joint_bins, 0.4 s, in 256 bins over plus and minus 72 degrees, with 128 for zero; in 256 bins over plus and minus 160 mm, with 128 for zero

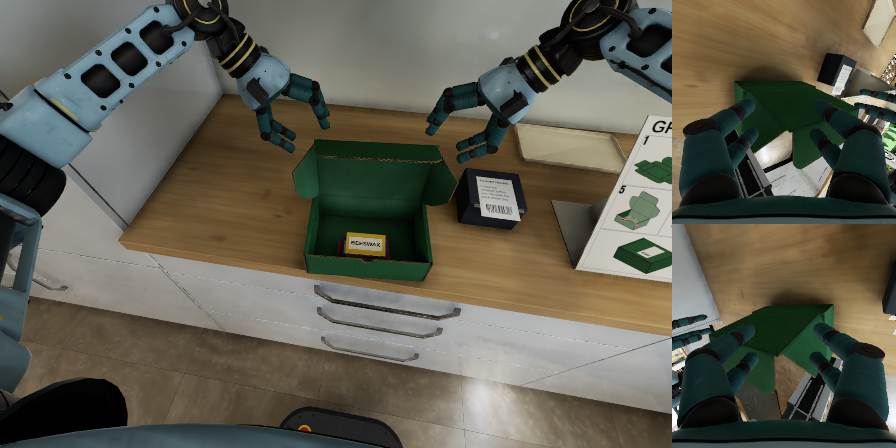R joints 100 34 -97 65 -51 76 -58, 584 -110 230, -2 57 -82, -9 -82 -57, 60, tips 18 -38 131, 19 38 131, -19 38 131, -19 -38 131. L joints 81 44 -66 80 -74 82 -41, 564 141 231, 7 -57 -82, 21 -79 57, 61, tips 18 39 131, 19 -38 131, -19 -38 131, -19 38 131. Torso joints 771. Base. Head 10 54. Camera 128 12 562, 58 10 -81, 17 -99 0

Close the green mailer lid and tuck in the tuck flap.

125 134 128 138 130 122 137 113 128 134 128 128 120 128 128 120 127 128 136 127 122 136 129 140 129 120 140 113 128 122 128 128 137 127 128 137 127 128 119 127 128 128 128 128 128 128
